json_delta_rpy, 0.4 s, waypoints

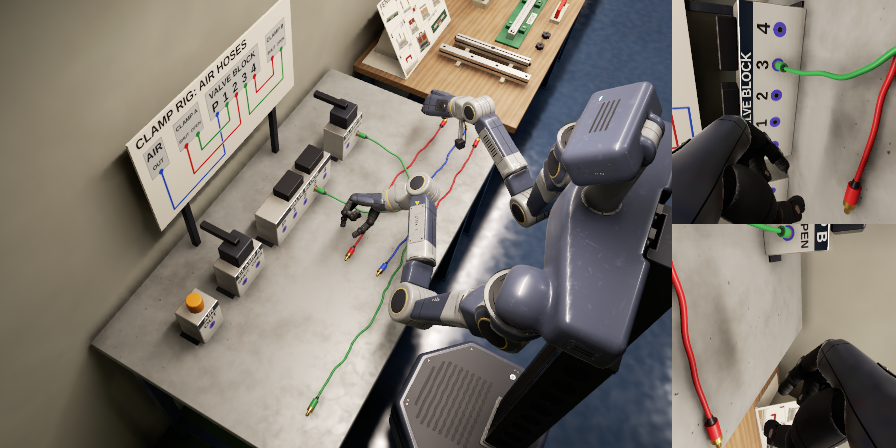R 505 -547 89, 18 -68 -71, 96 27 -1, 16, tips 15 25 124, 15 68 125, 6 44 74, -10 40 66, -21 39 60. L 524 -25 84, 21 67 -72, -95 30 1, 16, tips 15 -25 124, 15 -69 125, 7 -44 74, -10 -41 66, -22 -39 60. Base. Camera 151 768 1357, 27 -51 -82, -87 -49 2

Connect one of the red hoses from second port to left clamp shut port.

{"right": {"position": {"x": -17.8, "y": -31.6, "z": -35.2}, "rotation": {"roll": -0.5, "pitch": -0.6, "yaw": -16.8}, "grip": 0.17, "thumb": {"thumb_x": 0.0, "thumb_y": 0.2, "thumb_z": 0.0}, "index": {"index_x": 0.0, "index_y": -0.3, "index_z": -0.2}, "middle": {"middle_x": -0.1, "middle_y": -0.4, "middle_z": 0.0}, "ring": {"ring_x": 0.0, "ring_y": 0.1, "ring_z": -0.6}, "little": {"little_x": 0.2, "little_y": -0.1, "little_z": 0.0}}, "left": {"position": {"x": -13.0, "y": 14.2, "z": -31.0}, "rotation": {"roll": 1.1, "pitch": -0.7, "yaw": 17.9}, "thumb": {"thumb_x": 0.2, "thumb_y": -0.1, "thumb_z": 0.0}, "index": {"index_x": -0.1, "index_y": 0.4, "index_z": 0.0}, "middle": {"middle_x": -0.1, "middle_y": -0.1, "middle_z": -0.2}, "ring": {"ring_x": 0.0, "ring_y": 0.0, "ring_z": 0.1}, "little": {"little_x": 0.3, "little_y": 0.0, "little_z": 0.0}}, "base": {"forward": 0.0, "left": -0.1, "turn_left": 0.0}}
